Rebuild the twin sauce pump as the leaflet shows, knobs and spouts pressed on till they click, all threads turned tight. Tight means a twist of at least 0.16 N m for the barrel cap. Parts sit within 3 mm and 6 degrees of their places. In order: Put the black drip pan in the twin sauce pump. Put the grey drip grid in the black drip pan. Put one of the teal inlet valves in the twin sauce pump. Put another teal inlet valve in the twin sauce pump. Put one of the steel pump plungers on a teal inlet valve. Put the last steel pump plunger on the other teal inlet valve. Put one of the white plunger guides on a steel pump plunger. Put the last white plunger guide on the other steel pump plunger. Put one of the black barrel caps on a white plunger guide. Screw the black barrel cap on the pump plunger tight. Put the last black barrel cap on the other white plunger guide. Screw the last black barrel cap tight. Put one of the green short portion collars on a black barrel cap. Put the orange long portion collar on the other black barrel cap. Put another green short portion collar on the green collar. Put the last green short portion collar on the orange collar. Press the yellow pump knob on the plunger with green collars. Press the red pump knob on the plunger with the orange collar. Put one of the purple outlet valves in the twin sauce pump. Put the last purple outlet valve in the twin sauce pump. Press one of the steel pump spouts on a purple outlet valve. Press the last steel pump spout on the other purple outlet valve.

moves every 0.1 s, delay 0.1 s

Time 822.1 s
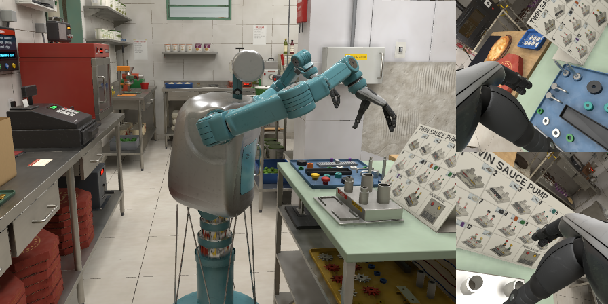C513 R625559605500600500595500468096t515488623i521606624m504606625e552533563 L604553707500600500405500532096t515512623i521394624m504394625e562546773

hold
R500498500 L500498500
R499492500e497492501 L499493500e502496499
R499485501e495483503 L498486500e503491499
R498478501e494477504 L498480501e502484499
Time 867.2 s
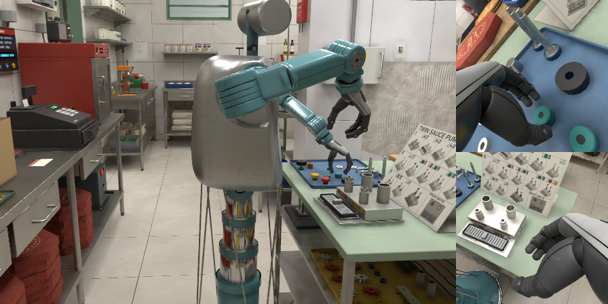C513 R576548529464583543593533514040t515519625i521574625m504574625e507520475 L620624687499600500400499505042t515481625i523424626m506424626e552541736

L500505500
hold
hold
Lt500495500i500505500m500503500
Lt500493500i500507500m500505500
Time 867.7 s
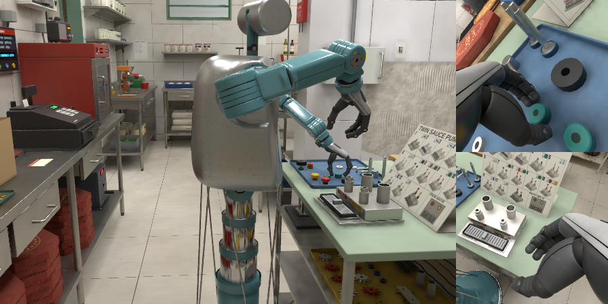C513 R576548529464583543593533514040t515519625i521574625m504574625e507520475 L620625687500600500400500505040t515480625i523425626m506425626e552542735

Li500507500m500505500
Lt500495500i500507500m500505500
Lt500495500i500507500m500505500
Li500508499m500506500
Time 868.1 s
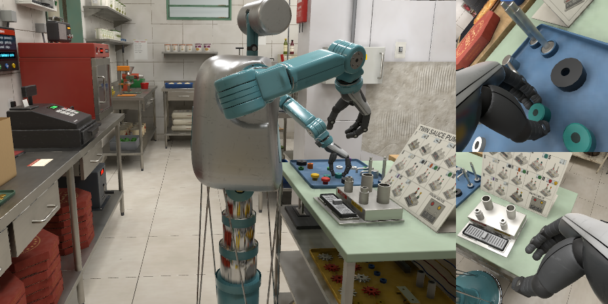C513 R576548529464583543593533514040t515519625i521574625m504574625e507520475 L620625687500600500400500505026t515474625i524434626m506432626e552542735

Lt500500499i500502499m500506500
Lt500497499i500504499m500501499
Lt501491498i500505499m500501499
Lt501487497i499507498m500502498
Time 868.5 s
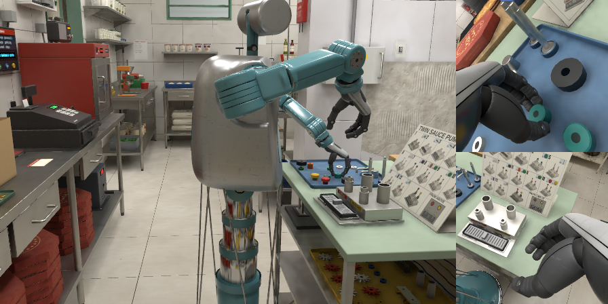C513 R576548529464583543593533514040t515519625i521574625m504574625e507520475 L620625687500600500400500505024t515474625i524436626m506434625e552542735

Lt501489498i499506499
Li499506498
hold
hold
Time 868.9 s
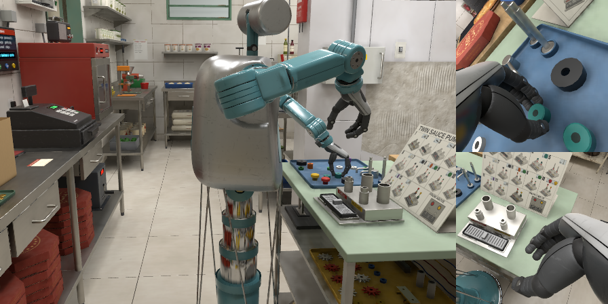C513 R576548529464583543593533514040t515519625i521574625m504574625e507520475 L620625687500600500400500505023t514473624i525436626m506434625e552542735

L500489499t502490498m500504499
L501478496i498507498
L502470483500501499500
L503467468t502489497
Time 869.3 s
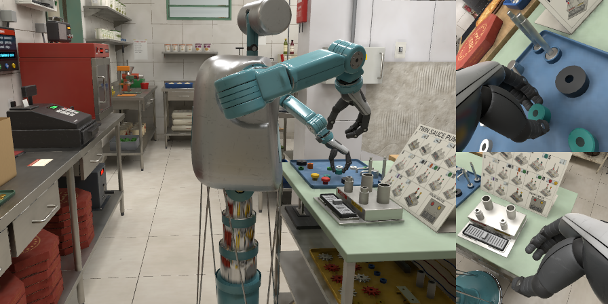C513 R576548529464583543593533514040t515519625i521574625m504574625e507520475 L621618684500600500400500505023t515473625i524436626m507434625e552540736

L504468457500502500500
L504473452e530499483
L504477449500502500500t502488497
L505480447500503500500i499508498
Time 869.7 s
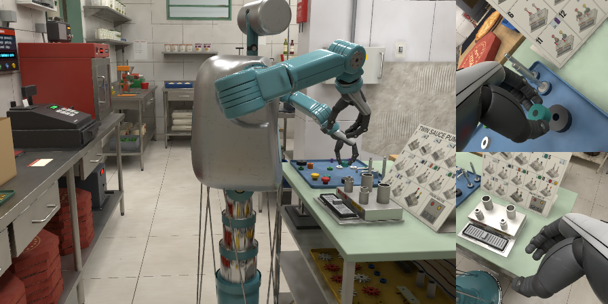C513 R576548529464583543593533514040t515519625i521574625m504574625e507520475 L622605664501600500400501507023t515473624i524436626m507434625e563540729

L505482446500503501500
L505483446500502500500
L505484446500502500500e534501461
L505485446500503500500e532499458
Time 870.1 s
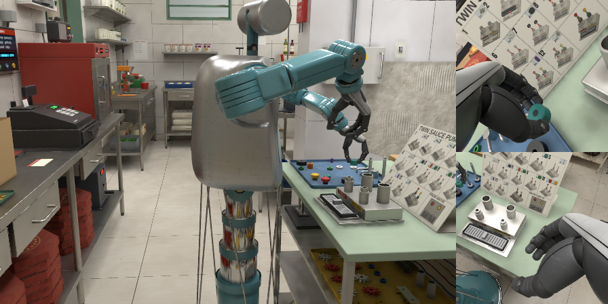C513 R576548529464583543593533514040t515519625i521574625m504574625e507520475 L625597638500600500401500512023t515473624i524436626m507434625e578542714

L504486446500503500500e529499456
L504487446500503500500e525500454
L505487445e521499452
L505488445500502499500e518497450
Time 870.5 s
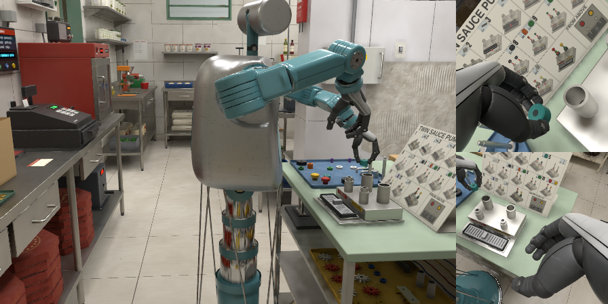C513 R576548529464583543593533514040t515519625i521574625m504574625e507520475 L627592615500600501401500515023t515473624i524436626m507434625e589541694

L504490445500503499500e514497449
L504493445499503500500e510497449
L505496445499502500500
L505500447500502499500
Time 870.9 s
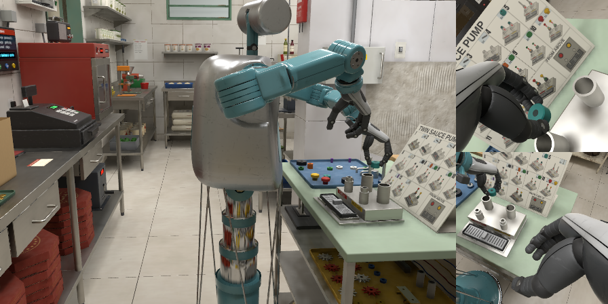C513 R576548529464583543593533514040t515519625i521574625m504574625e507520475 L628589594499600500402499518023t515473624i524436626m507434625e594540672

L504509457500502499500
L503516469499502499500
L501518484
L500515495
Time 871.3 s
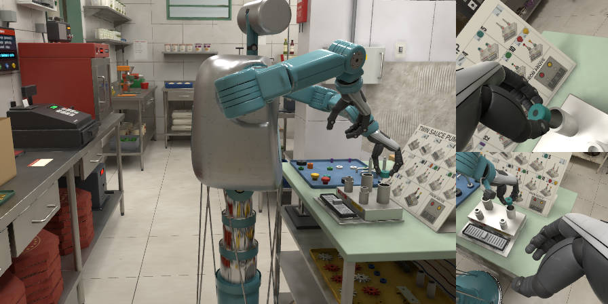C513 R576548529464583543593533514040t515519625i521574625m504574625e507520475 L629594580500600500402500521023t515473624i524436626m507434625e592543658

L501509500
hold
hold
hold
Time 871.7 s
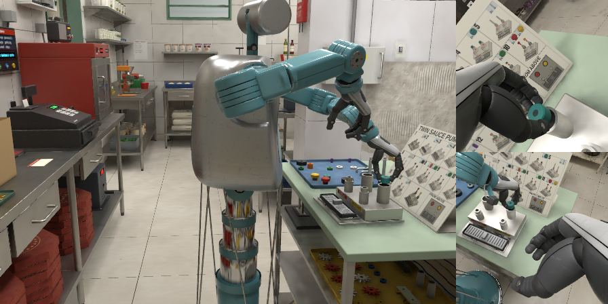C513 R576548529464583543593533514040t515519625i521574625m504574625e507520475 L630597580500600500402500521023t515473624i524436626m507434625e592544658

hold
L499501501
L499503501499500500500
L499505501
L500505500
L500505500
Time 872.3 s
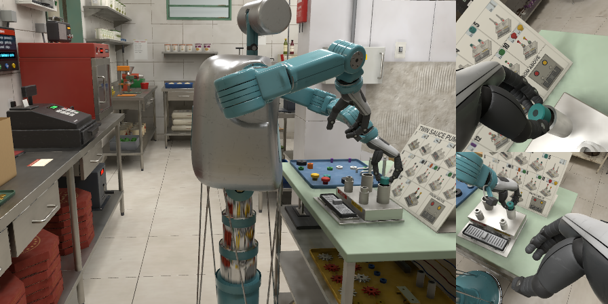C513 R576548529464583543593533514040t515519625i521574625m504574625e507520475 L629598580500600499402501521023t515473624i524436626m507434625e591545658

L499505499
L499506500e501498500
L500505500e501499500
L501503500
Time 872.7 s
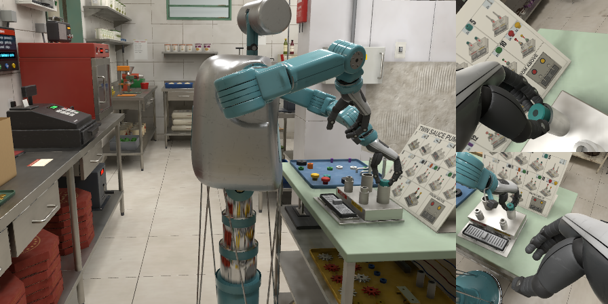C513 R576548529464583543593533514040t515519625i521574625m504574625e507520475 L629600580501600499402501521023t515473624i524436626m507434625e592545658

L500500500
hold
hold
hold
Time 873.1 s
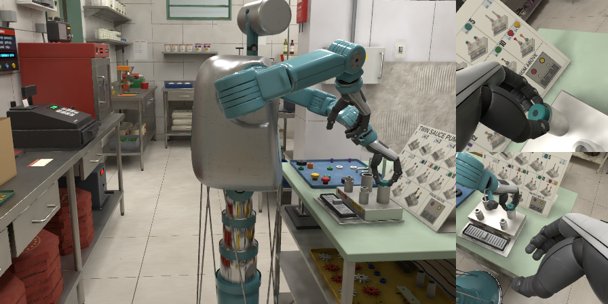C513 R576548529464583543593533514040t515519625i521574625m504574625e507520475 L629600580500600499402501521023t515473624i524436626m507434625e591546658

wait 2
Lt502490498i499506498
Lt501496499i500502499m500501499
Lt500501500i500499500m500499500
Lt500501500i500499500m500499500
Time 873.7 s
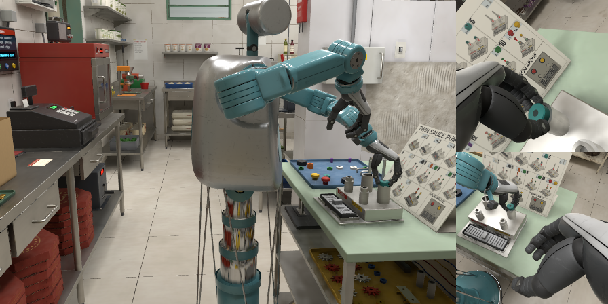C513 R576548529464583543593533514040t515519625i521574625m504574625e507520475 L629600580500600499402501521025t515474624i525435626m507434625e591546658

Lt500502500i500498500m500498500
Lt500502500i500498500m500497500
Lt500505500i499494500m500495500
Li499492500m500495500
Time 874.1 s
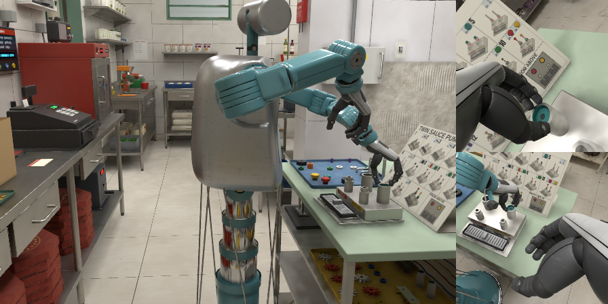C513 R576548529464583543593533514040t515519625i521574625m504574625e507520475 L629600580500600499402501521031t515477624i524432626m507430625e591546658

Li499494500
Lt500501500i500498500
hold
hold
L500490502t500502500i500498499m500498500
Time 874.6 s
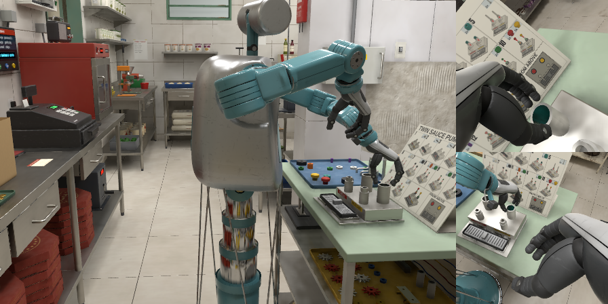C513 R576548529464583543593533514040t515519625i521574625m504574625e507520475 L629600580500600499402501521038t515480624i524427626m507427625e591546658

L499481505
L496479518500502500500i500498500
L493483534500504500500e505490539
L490490547500505500500
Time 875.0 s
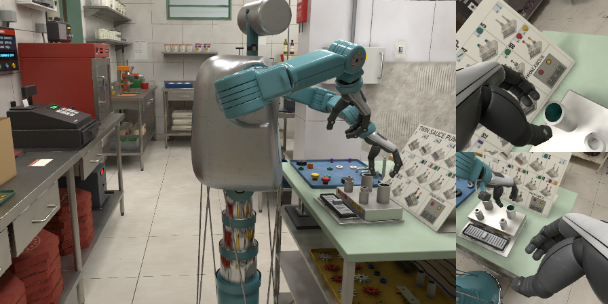C513 R576548529464583543593533514040t515519625i521574625m504574625e507520475 L628593588501600499403501523042t515481624i524424625m507425625e593542667

L488497553500505501500
L487504555501506501500
L488507554501506501500e487498557
L487509554501506501500e482497556
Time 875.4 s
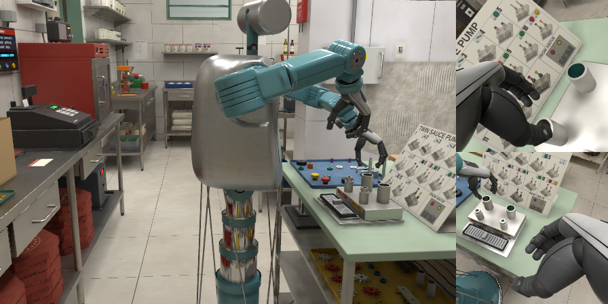C513 R576548529464583543593533514040t515519625i521574625m504574625e507520475 L623593610501600499405501531042t515481624i524424626m507425625e590542692

L487510555501505501500e477497554
L488511554500505501500e471497554
L488512553500506500500e467496551
L488513553501506500500e463495548
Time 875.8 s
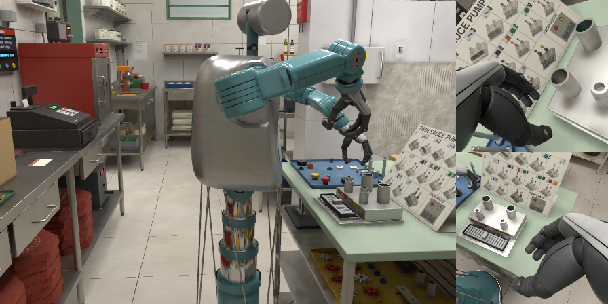C513 R576548529464583543593533514040t515519625i521574625m504574625e507520475 L617597634501600499408501539042t515481624i524424626m507425625e578540715

L487513553501505501500e461492543
L488514553500505501500e458490539
L488515553500505501500e456489535
L488516553501506500500e457487530
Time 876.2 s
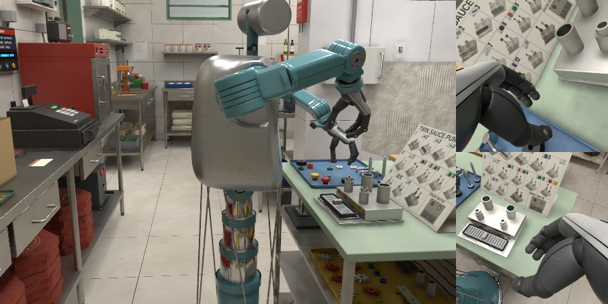C513 R576548529464583543593533514040t515519625i521574625m504574625e507520475 L612603656500600500411500546042t515481624i524424626m507425625e560537732

L488516551501506500500
L490518547500504500500
L491519540500504500500
L494517527
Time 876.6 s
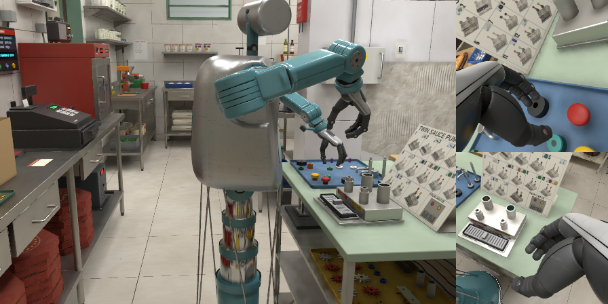C513 R576548529464583543593533514040t515519625i521574625m504574625e507520475 L607611676501600500415500553042t515481624i524424626m507425625e545532740

L497512515500501501500
L499507506
hold
hold
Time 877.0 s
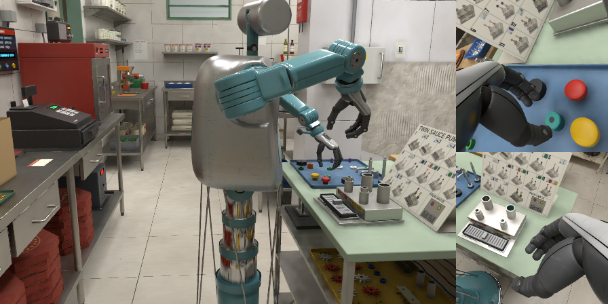C513 R576548529464583543593533514040t515519625i521574625m504574625e507520475 L606614680500600500416500554042t515481624i524424626m507425625e543532741

hold
L500508499
L500517499
L500522500
L500521500
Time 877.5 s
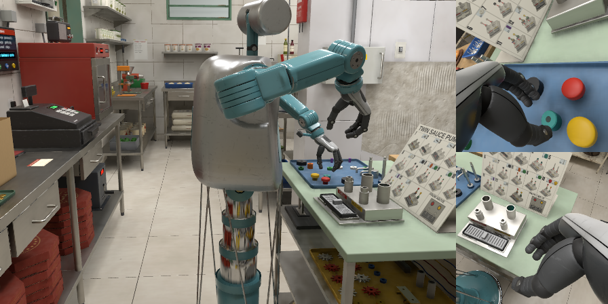C513 R576548529464583543593533514040t515519625i521574625m504574625e507520475 L606619680500600500416500554042t515481624i524424626m507425625e545535740

L500516501
L500510501
L500505500
hold
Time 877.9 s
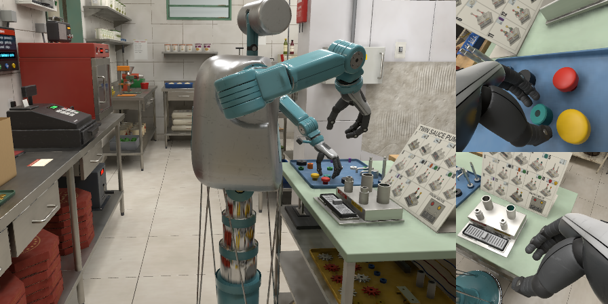C513 R576548529464583543593533514040t515519625i521574625m504574625e507520475 L606625680500600500416500554042t515481624i524424626m507425625e546538739

L500500500
Lt500497500i500503500m500502500
Lt500494500i500506500m500505500
hold
Lt500495500i500506500m500505500
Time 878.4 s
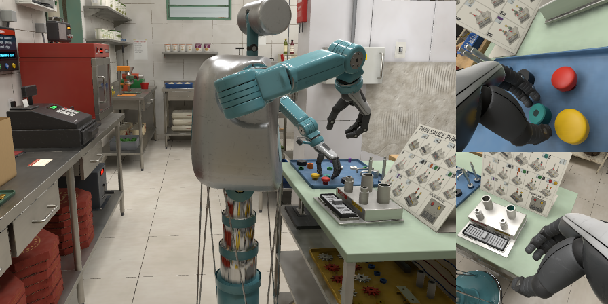C513 R576548529464583543593533514040t515519625i521574625m504574625e507520475 L606625680500600500416500554034t515478624i524428626m507428625e546538739

Lt500496500i500506500m500505500
Lt500496500i500506500m500505500
Lt500496500i500506500m500505500
Lt500498500i500502500m500501500
